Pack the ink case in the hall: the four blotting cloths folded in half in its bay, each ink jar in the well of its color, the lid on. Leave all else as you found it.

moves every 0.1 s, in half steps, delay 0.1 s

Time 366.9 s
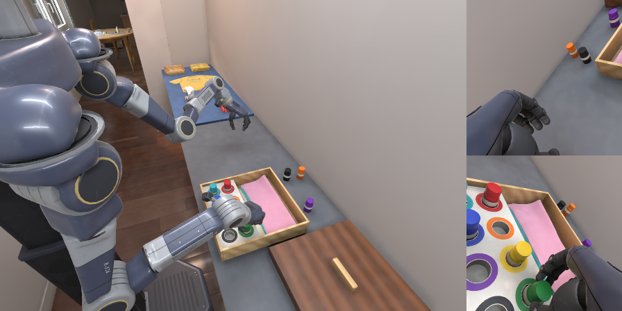C538 R507667355500600500560500580028t516525624i524568625m506567625r490543556l478541551e431628289 L503645480500600500400500506035t515478624i521428625m504428625r487428622l473426609e447610418

Rr500499503l501498505
Rr500499506
hold
Rr500499505l500500502
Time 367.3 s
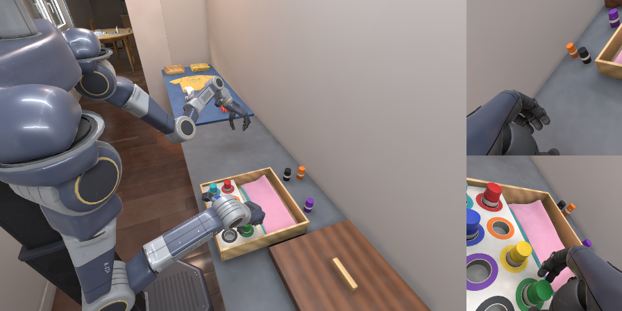C538 R507667355500600500560500580043t516518624i524576625m506576625r490541561l479539555e431628289 L503645480500600500400500506035t515478624i521428625m504428625r487428622l473426609e447610418

Rr500500502
Ri499500500r500500502l500500502
Rt499500500
Rl500500502
R498492498
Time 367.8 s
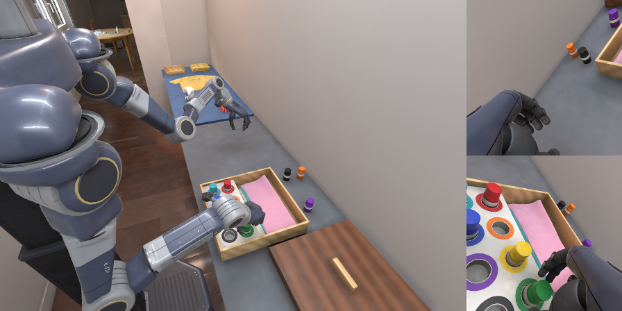C538 R507666355500600500560500580044t515518624i523577625m506576625r490540566l478539558e431628289 L503645480500600500400500506035t515478624i521428625m504428625r487428622l473426609e447610418

R498480498
R500468500
R502460502
R505462507
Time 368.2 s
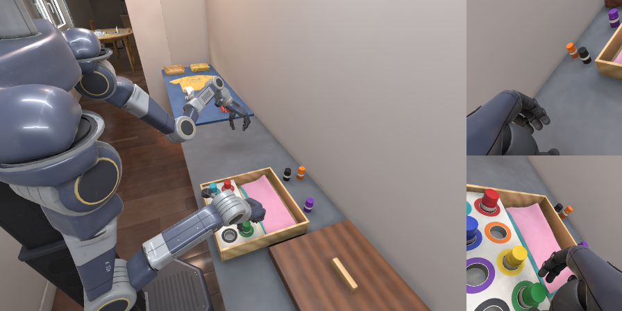C538 R508661355500600500560500580044t515518624i523577625m506576625r490540566l478539559e431628291 L503645480500600500400500506035t515478624i521428625m504428625r487428622l473426609e447610418

R510468517500498500500
R513476520
R513484518500498500500
R508490513
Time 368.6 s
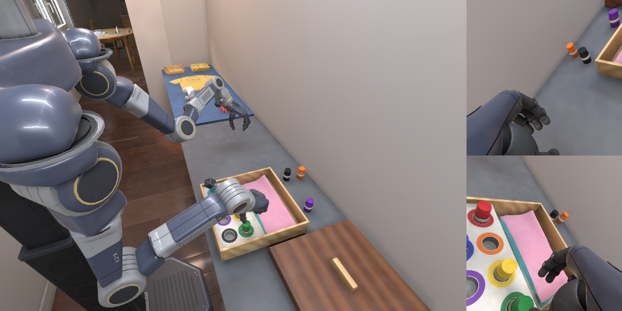C538 R511655359500600500559500581044t515518624i523577625m506576625r490540566l478539559e435629300 L503646480500600500400500506035t515478624i521428625m504428625r487428622l473426609e447610418

hold
hold
hold
B503500500
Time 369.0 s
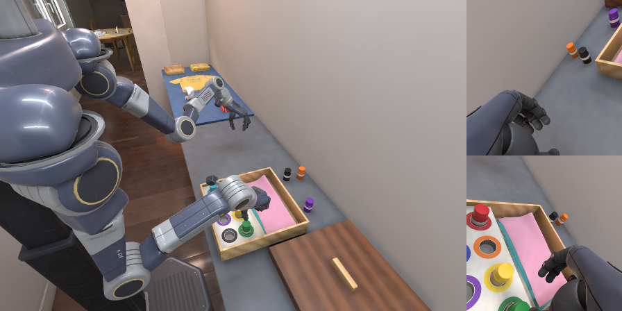C538 R511654360500600500559500581044t515518624i523577625m506576625r490540566l478539559e435629301 L503645480500600500400500506035t515478624i521428625m504428625r487428622l473426609e447610418

B512501500
B523503500
L506504501500500500500 B534504500
B543506500
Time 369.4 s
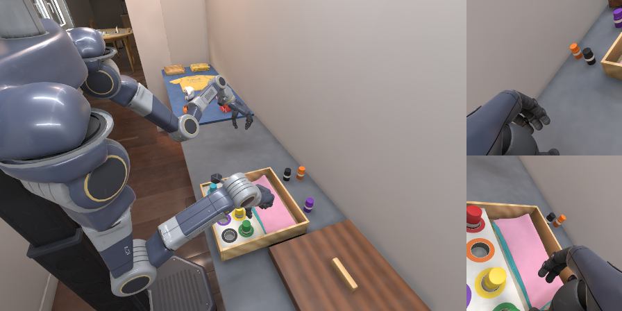C538 R516654363501600500559499581044t515518624i523577625m506576625r490540566l478539559e440629304 L508645483500600500400500506035t515478624i521428625m504428625r487428622l473426609e451610420

B547506500
L500500502 B547506500
B544506500
B537505500
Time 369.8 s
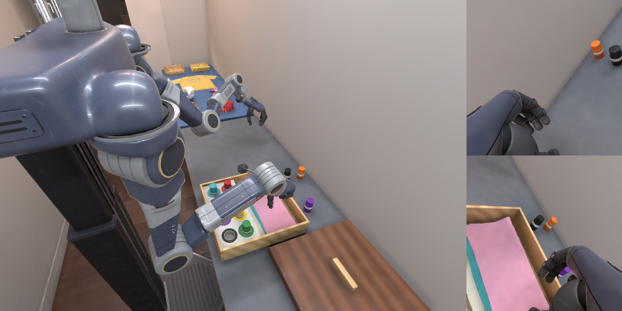C538 R536655374500600500559500581044t515518624i523577625m506576625r490540566l478539559e457629314 L528646494500600500400500506035t515478624i521428625m504428625r487428622l473426609e468610430

B527504500
B515502500
hold
hold
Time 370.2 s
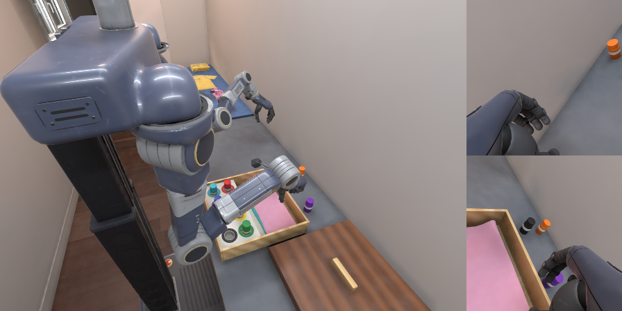C538 R544655379500600500559500581044t515518624i523577625m506576625r490540566l478539559e467629319 L536646499500600500400500506035t515478624i521428625m504428625r487428622l473426609e479610436

hold
hold
hold
R504502501
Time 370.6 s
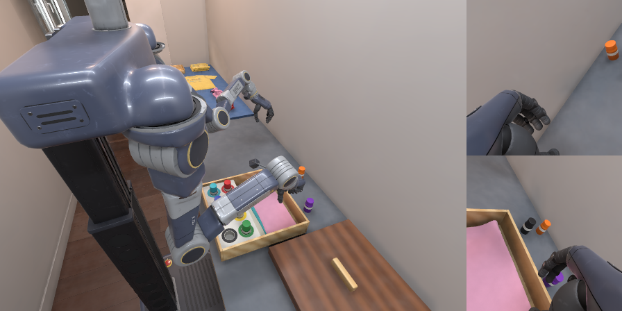C538 R543654378500600500559500581044t515518624i523577625m506576625r490540566l478539559e467629320 L536645498500600500400500506035t515478624i521428625m504428625r487428622l473426609e479610436

hold
hold
hold
hold
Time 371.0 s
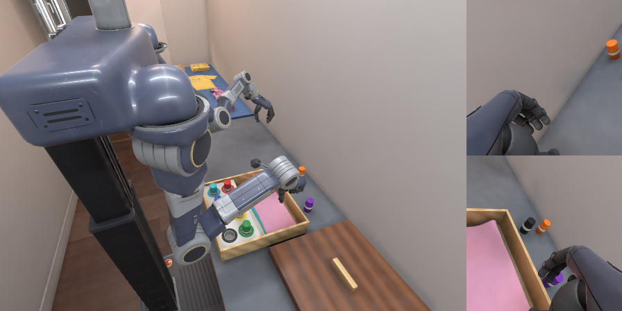C538 R544655378500600500559500581044t515518624i523577625m506576625r490540566l478539559e467629320 L536645499500600500400500506035t515478624i521428625m504428625r487428622l473426609e479610436

R504500512
R508500527
R510500541500498500500
R513500551
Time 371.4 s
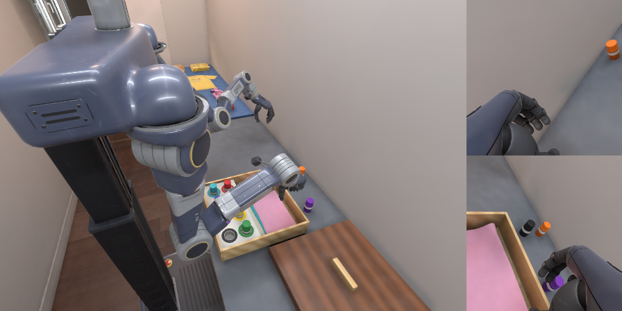C538 R545655382500600500558500581044t515518624i523577625m506576625r490540566l478539559e469629322 L536646499500600500400500506035t515478624i521428625m504428625r487428622l473426609e479610436

R518500566500496500500
R522502580
R525504587502496500500
R525506591502496500500
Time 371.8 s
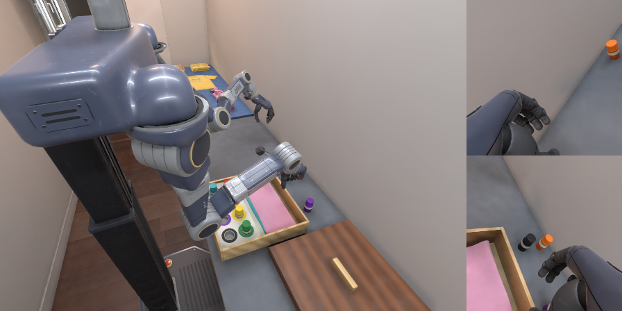C538 R550655398500600500556501583044t515518624i523577625m506576625r490540566l478539559e474628335 L536645499500600500400500506035t515478624i521428625m504428625r487428622l473426609e479610436

R525508591500496498500
R527512591500496498500
R527520589502496498500
R524528583502496498500
